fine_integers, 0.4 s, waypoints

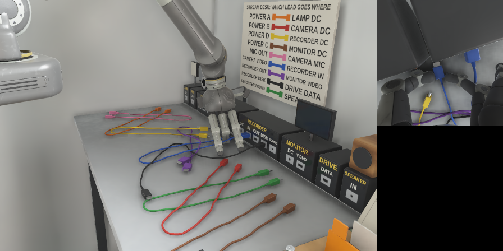R 627 -156 864, 12 -14 -98, -62 -78 3, 20, tips 0 -23 157, 30 124 157, 0 20 160, -30 125 157. Base. Camera -112 -824 1267, 62 71 -34, 75 -66 0
62708,-15551,86419,28743,-9961,2395,2026,0,-2344,15733,3034,12412,15713,0,2012,16016,-3035,12452,15685,0,0,0

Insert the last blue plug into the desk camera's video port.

62636,-15617,86182,28710,-9945,2351,184,0,-1474,15279,3034,11559,16357,0,437,15148,-3034,11752,16285,-1,0,-2
